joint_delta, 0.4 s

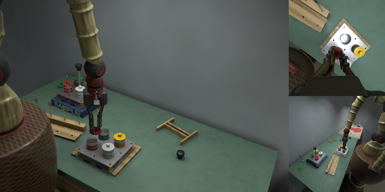R joints 12 6 49 112 1 12 -67, 391 -72 143, 1 0 -100, 81 -59 0, 13. Torso joints 387. Base. Camera -297 -838 896, 69 52 -50, 64 -77 8

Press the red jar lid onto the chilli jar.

R509495516518496474495488 B500500500
